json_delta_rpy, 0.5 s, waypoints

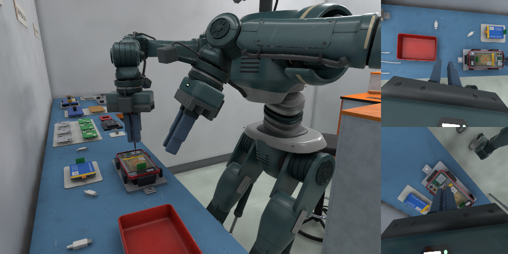R 451 -5 82, -1 -1 -100, -85 53 0, 9. L 437 232 135, 49 -11 -87, -20 -98 1, 16. Base. Camera 592 629 290, -42 -86 -28, -90 44 -2

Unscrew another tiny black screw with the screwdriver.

{"right": {"position": {"x": -0.1, "y": 0.1, "z": -1.0}, "rotation": {"roll": 0.8, "pitch": -0.2, "yaw": 63.4}, "grip": 0.00}, "left": {"position": {"x": 0.2, "y": 0.2, "z": -0.2}}, "base": {"forward": -0.1, "left": 0.1, "turn_left": 0.0}}
